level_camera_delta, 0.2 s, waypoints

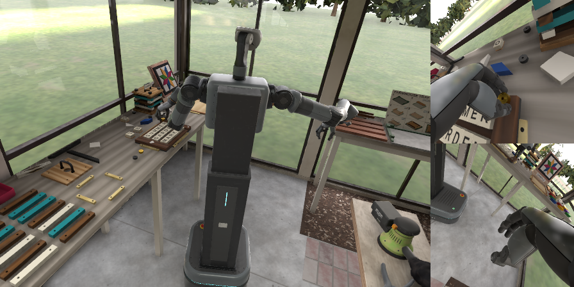R 777 807 1538, 2 100 -1, -94 2 34, 44, tips 17 17 124, 26 77 125, 6 77 124, -13 40 67. L -308 850 1749, 0 100 0, 98 0 21, 23, tips 17 -27 124, 25 -67 125, 6 -67 125, -13 -40 66. Base. Camera 1744, 4 51 86, 100 -8 0

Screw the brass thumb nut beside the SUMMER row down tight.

R500500500500500500499t500500500i500500500m500500500r500500499 L500500500499494501485t501500499i499504500m500503500r500500500 B500500500
